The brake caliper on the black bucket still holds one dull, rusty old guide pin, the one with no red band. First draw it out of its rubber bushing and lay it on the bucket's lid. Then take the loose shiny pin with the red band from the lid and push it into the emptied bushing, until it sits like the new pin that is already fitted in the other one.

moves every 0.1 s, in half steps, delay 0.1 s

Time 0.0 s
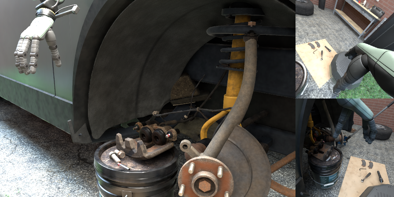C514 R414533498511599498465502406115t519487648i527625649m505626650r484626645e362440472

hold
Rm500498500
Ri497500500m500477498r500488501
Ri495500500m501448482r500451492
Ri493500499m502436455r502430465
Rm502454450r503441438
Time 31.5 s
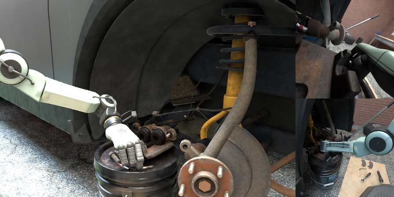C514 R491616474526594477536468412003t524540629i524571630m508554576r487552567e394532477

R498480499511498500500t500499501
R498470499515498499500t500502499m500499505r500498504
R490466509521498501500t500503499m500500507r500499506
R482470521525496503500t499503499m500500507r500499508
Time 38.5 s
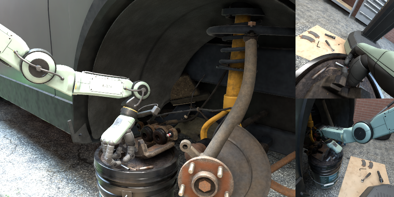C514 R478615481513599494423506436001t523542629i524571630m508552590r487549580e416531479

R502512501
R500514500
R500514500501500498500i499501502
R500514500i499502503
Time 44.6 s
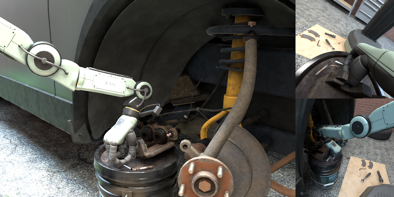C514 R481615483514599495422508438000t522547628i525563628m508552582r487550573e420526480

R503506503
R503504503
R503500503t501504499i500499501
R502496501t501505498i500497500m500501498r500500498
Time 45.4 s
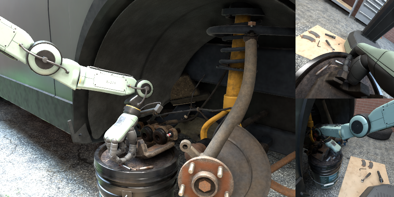C514 R481614483513599494423506437000t522548628i525564630m508553579r487551570e420525481

R498500499r500499502
Rm500500502
Rt501502499r500500502
Ri500499500m500500501
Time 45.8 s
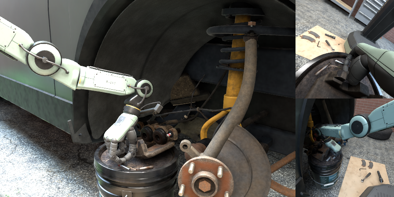C514 R481614483512599494423506437000t522548628i525564630m508553581r487550572e420525481

R499496497499500502500i500500499m500500502
R498488495496498505500t500498500i499503500m500499504r500499503
R496478494493496506500t500495501i499506501m500498505r500499506
R493470491491496507500t500494500i499506501m500499505r500499506
R491472488489496507500m500500503
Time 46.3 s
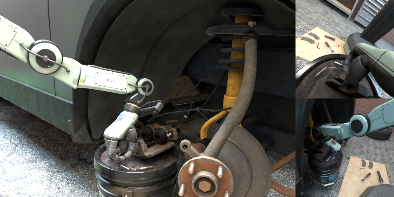C514 R480611482510599492424502435000t522546628i525567630m508551585r487549576e420524481

R495478492492496505500t500498500m500501502
R495488496m500501502
R498496499499500502500
hold
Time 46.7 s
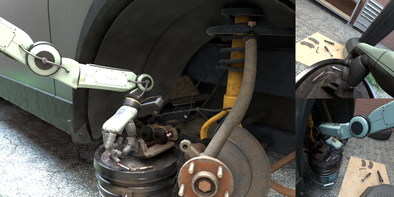C514 R478606480506599486425495434000t522542629i524571631m508552588r487548580e419526481

hold
hold
R500506500e500504500
R500520500e500518500
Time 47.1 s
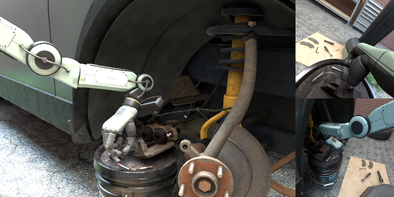C514 R478606480505599486425495434001t522542629i524571631m508552589r487548580e419525481

R500534500e502532501
R500542500e502538501
R502536501e500540500
R500522500e498530499
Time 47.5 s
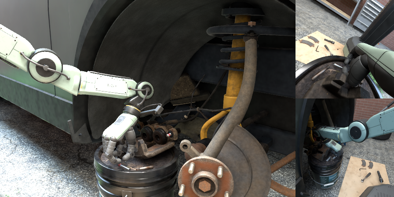C514 R478614480505599486425495434001t522542629i524571631m508552589r487548580e420531482

Re498514499
hold
hold
R502504501t500498500i500502500
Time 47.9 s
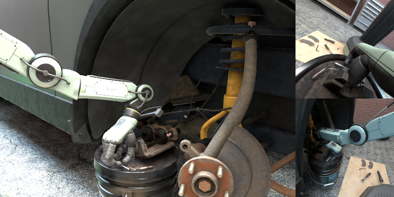C514 R478615480505599486425495434001t522542629i524571630m508552589r487548580e419535481

R502506501
R502508501t500499500i500502500
R502510501
R502512501
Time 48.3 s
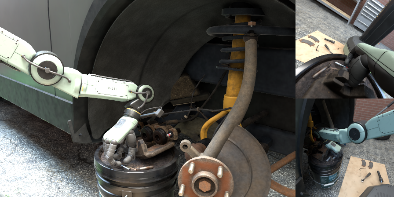C514 R478616481505599486425495434003t522540629i524572630m508552589r487548580e421533482

R502512501i499502501
Ri499502502
hold
R500508500
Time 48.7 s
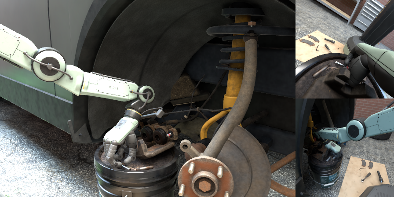C514 R479616481505599486425494434002t522541629i524572630m508552589r487548580e422530483

hold
Rt500499500
Ri499503501
Rt500501500i500500501
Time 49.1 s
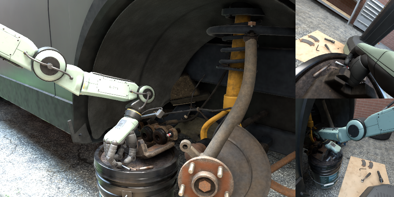C514 R479616481505599486425495434002t522541629i524572631m508552589r487548580e422530483

R503508499500502500500t500502499i500498499m500500499
R503506499501504498500t501505498i501495498m500500497r500500497
R504504501t500499500i500500501m500501500r500500501
R504504501503502499500t500498502i500501501r500500501
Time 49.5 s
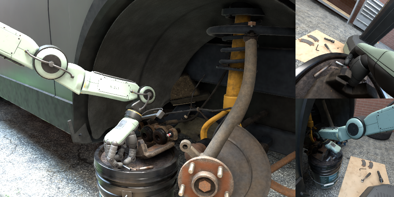C514 R479617481506599486424495435000t522544627i524570630m508552588r487549579e423528483

R502506501t500497502m500500502
R502506501501500498500
Rt500496501
Rt500495501
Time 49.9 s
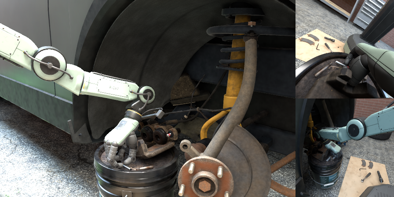C514 R480617481508599488424498436000t522545628i524571631m508552590r487548580e423529482

Rt500494501
Rt500493502
Rt500499500i500498499
Rt501507497i501492496m500500497r500500497
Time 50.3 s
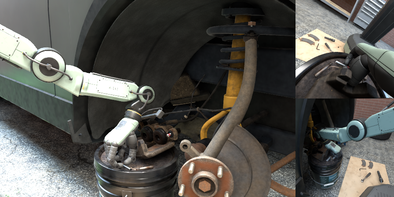C514 R480617481508599488424498436000t522545628i524570630m508552590r487548580e422531482

R498504499t502513493i502487493m500499496r500500496
Rt503515492i503484491
Rm500500496r500500497
Rm500500496r500500497
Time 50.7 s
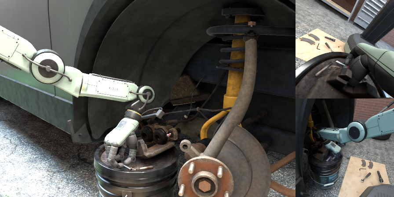C514 R480617481508599488424499435000t522546628i524571631m508552586r487549576e422532482

R496502499m500500496r500500497
R496496499499500502500m500500496r500500497
R496490499m500500496r500501497
R497490497
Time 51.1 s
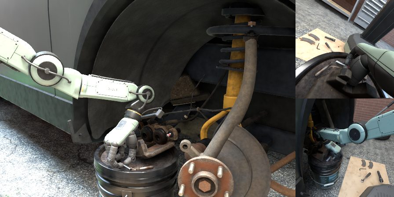C514 R480617481508599489424499435000t522546628i524570631m508552581r487549573e421533481

R498494499t502515491i503484491m500501497r500501497
hold
hold
Rm500501499r500502498
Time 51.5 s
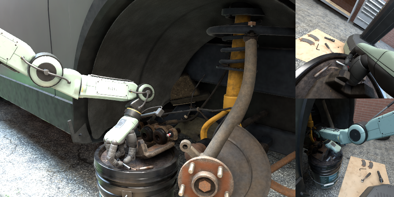C514 R479616481507599488424498435000t522546628i524570631m508553577r487550569e420534481

R501492498e496498499
R501476498e497484497
R500460500e494472498
R500452500e494468498
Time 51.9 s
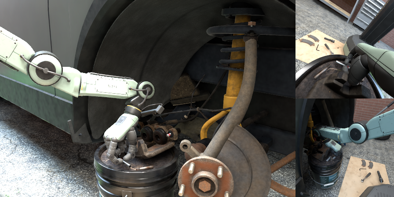C514 R480612481507599488424498435000t522546628i524570631m508554576r487552567e420533481

R500458500e496466499
R500464500e498464499
R500468500e500464500
R500468500e500464500
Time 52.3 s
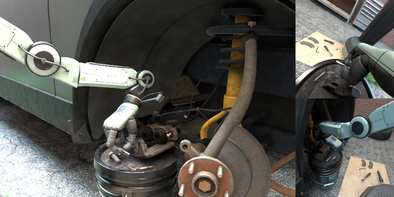C514 R479602481507599488424498435000t522546628i524570631m508554576r487552567e419526481

R500466500e500464500
R500466500e500464500
R500470500e500462500
R500482500e504460501
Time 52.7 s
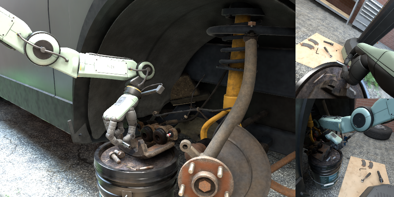C514 R479595481507599488424498435000t522546628i524570631m508554576r487552567e419518481

Re504476501
hold
hold
hold
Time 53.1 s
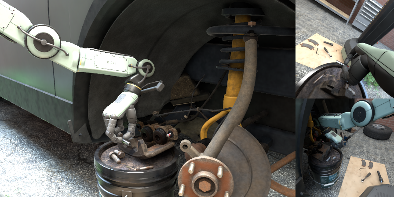C514 R479594481507599488424498435000t522546628i524570631m508554576r487552567e420512481

R501500503501500498500
R502500507503494497500
R503500514504486495500
R505498521505478491500
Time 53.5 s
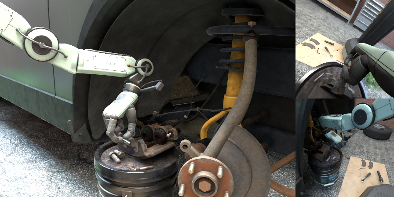C514 R480594482509599490426500433000t522546628i524570631m508554576r487552567e418514481

R505498527507474488500
R505500532507470486500
R505500534509468486500
R505500534509466486500
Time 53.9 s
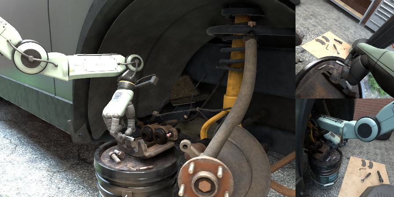C514 R481593488518598497439509421000t522546628i524570631m508554576r487552567e409524481

R503500533507466488500
R501500532505466491500
R498500533505464498500
R496500533503464499500
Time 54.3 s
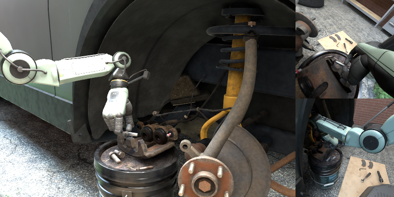C514 R482593497526596509466518408000t522546628i524570631m508554576r487552567e399532481

R496500533503464497500
R495500532503464497500
R493500531503464499500
R495500532503464499500
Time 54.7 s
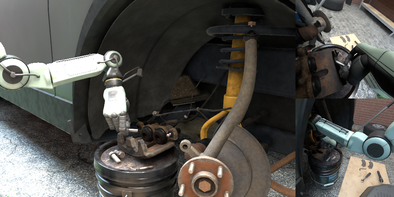C514 R481593503523596517490520403000t522546628i524570631m508554576r487552567e393536480

R495502532503464499500
R494500534504464499500
R494500534504464499500
R496502535503464497500
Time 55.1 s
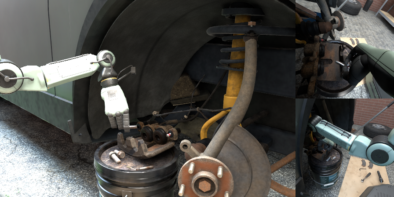C514 R480593511518595525518522404000t522546628i524570631m508554576r487552567e388539479

R496504533503464497500
R498506529503466499500
R500508528501470498500
R501518532494470493500
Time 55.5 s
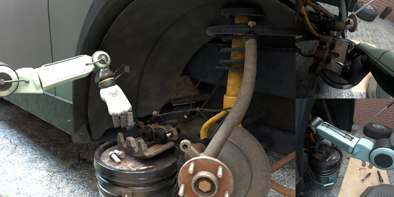C514 R479594519511594531543523413000t522546628i524570631m508554576r487552567e384541478

R502526535490472488500
R503528533488474487500
R505528527490478488500
R506524517495488492500
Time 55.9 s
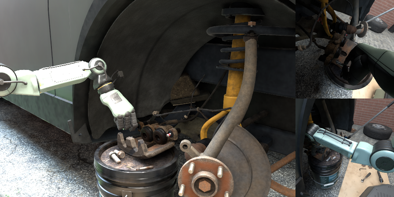C514 R480600527511596525564512425000t522546628i524570631m508554576r487552567e382542480

R505518510
R504508506
hold
hold
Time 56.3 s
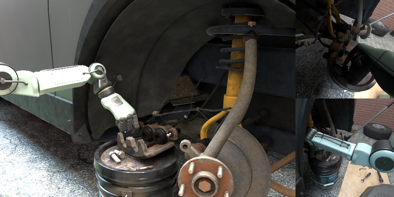C514 R481603529513596524567510427000t522546628i524570631m508554576r487552567e382541481

hold
R506498502
R509498505
R509498505
R507498505
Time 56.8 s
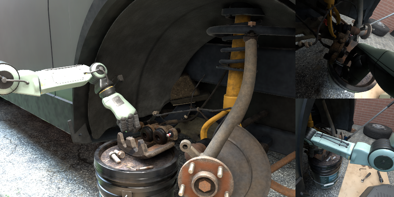C514 R482603530513596524567510426000t522546628i524570631m508554576r487552567e383541482

R504500501
hold
R503500499
hold
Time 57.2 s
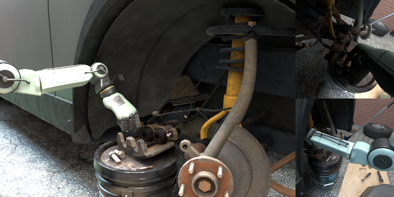C514 R483603530513596524567510426000t522546628i524570631m508554576r487552567e384540482

R502498501
R501496503
R499498504
R498500506
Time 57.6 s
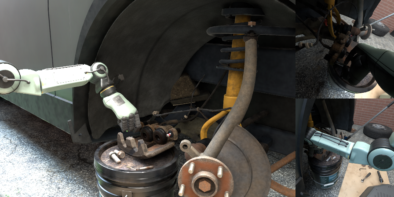C514 R483602530513596524567510426000t522547628i524570631m508554576r487552567e384540482

R501502504
R501504503
R504504501
R504502499
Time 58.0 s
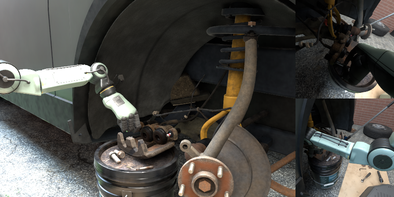C514 R482603530513596524567510426000t522547628i524570631m508554576r487552567e384540483

R505498498
hold
R502496501
R499496502
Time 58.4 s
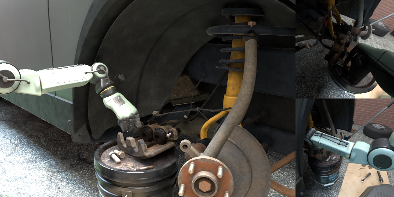C514 R483602530513596525567510427000t522547628i524570631m508554576r487552567e384540482

R496498505
R496500505
R501502503
R504504499
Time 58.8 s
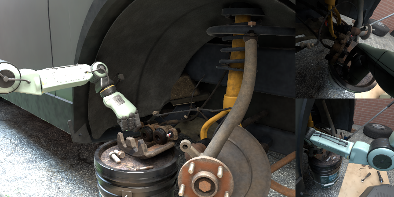C514 R483602530513596524567510426000t522547628i524570631m508554576r487552567e384540483

R504502499
hold
hold
hold
R503502503500502489500
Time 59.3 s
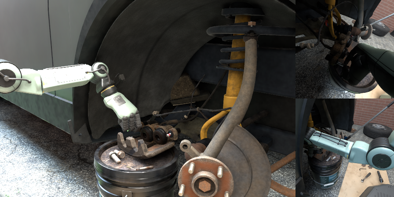C514 R483602530513596525567510426000t522547628i524570631m508554576r487552567e385540483

R504504506498502476500
R505504508501500473500
R509502512505500474500
R509502512507502475500
